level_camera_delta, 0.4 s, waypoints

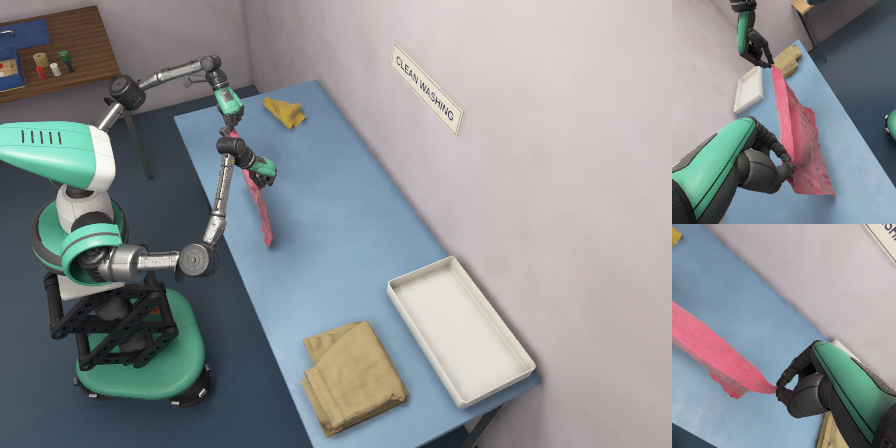R -212 1182 1124, -12 99 -7, 87 14 47, 0, tips 14 43 122, 17 54 124, 7 45 63, -10 43 56, -22 42 51. L -346 1183 1403, 0 100 0, -59 0 81, 0, tips 16 -42 123, 16 -55 124, 6 -45 63, -10 -43 56, -22 -42 51. Base. Camera 2320, 2 77 63, 100 -2 0

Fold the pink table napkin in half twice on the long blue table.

R511450505502502496501t505527485i506471483r500500500l500500500 L514450506500501500500t504471485i506529484m500501500r499500500l500500500 B500500500
